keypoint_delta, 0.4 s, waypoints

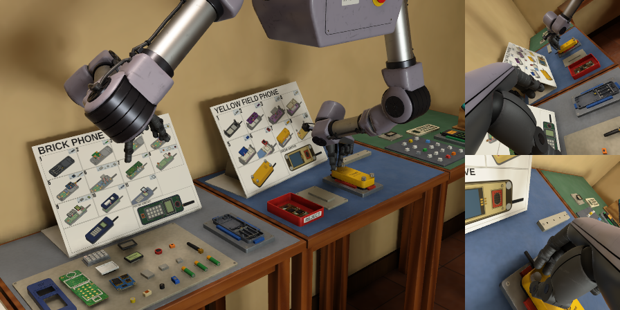R 310 708 1714, 2 100 -1, 44 0 90, 17, tips 14 31 124, 22 63 125, 5 62 125, -12 42 59, -27 39 54. L -223 479 1300, 14 98 11, -64 17 -75, 96, tips 15 12 123, 26 -105 124, 5 -106 125, -16 -106 122, -40 -102 103. Base. Camera 767, -1 36 93, 100 3 0

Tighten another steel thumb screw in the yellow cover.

R501499499528500495466501506t501499500i500501500m500501500r500499506l500499505 L500500501500500499500500499t500500500m500500500
